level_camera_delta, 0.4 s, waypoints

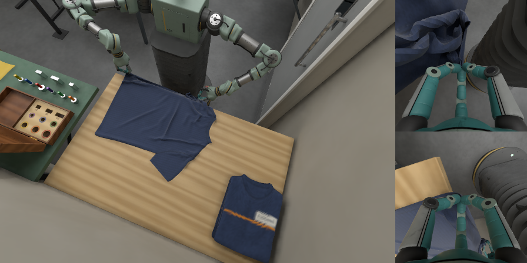R -416 989 750, 0 100 0, 91 0 41, 0, tips 0 -10 145, 6 4 143, -5 3 143. L 60 1110 635, -72 69 10, -32 -45 83, 0, tips 0 11 145, 6 -4 143, -5 -2 143. Base. Camera 1822, 4 94 33, 100 -4 0

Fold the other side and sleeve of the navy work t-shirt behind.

R503503498t500506496i493495496m507496495 L491529484484488515501t500494496i493504496m507503496 B500500500
